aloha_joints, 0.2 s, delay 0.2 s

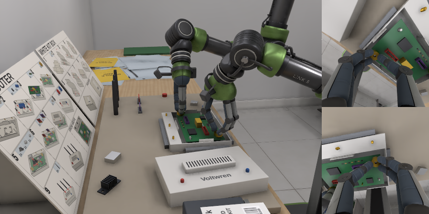R joints -11 5 105 37 -97 115, 483 -81 67, -1 -2 -100, -8 -100 2, 9, tips 0 -13 145, 12 13 146, -12 13 146. L joints -18 -11 122 21 -79 148, 406 77 67, -1 2 -100, 62 -79 -2, 9, tips 0 13 145, 12 -13 146, -12 -13 146. Torso joints 595. Base. Camera 643 804 435, -10 -92 -38, -99 11 -1
[-0.312, -0.187, 2.132, 0.367, -1.372, 2.581, 0.07, 0.000, 0.013, 0.145, 0.012, -0.013, 0.146, -0.012, -0.013, 0.146, -0.184, 0.091, 1.838, 0.654, -1.692, 2.003, 0.07, 0.000, -0.013, 0.145, 0.012, 0.013, 0.146, -0.012, 0.013, 0.146, 0.595, 0.000, 0.000, 0.000]

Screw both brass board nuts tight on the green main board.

[-0.230, -0.061, 2.009, 0.711, -1.835, 1.853, 0.07, 0.000, 0.013, 0.146, 0.012, -0.013, 0.146, -0.012, -0.012, 0.147, -0.273, -0.009, 1.957, 0.241, -1.313, 2.789, 0.07, 0.000, -0.014, 0.145, 0.012, 0.013, 0.147, -0.012, 0.013, 0.147, 0.594, 0.000, 0.000, 0.000]
